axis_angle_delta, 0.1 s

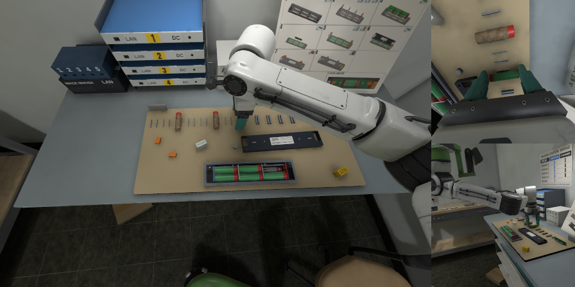R 808 237 35, 0 0 -100, 94 35 0, 65. Base. Head 18 65. Camera 500 214 471, 40 13 -91, 31 -95 0

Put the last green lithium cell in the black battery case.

position: -0.1 0.0 0.5; rotation: -0.01 0.03 1.00 0.5; gripper: 6.1
base: 0.0 0.0 0.0
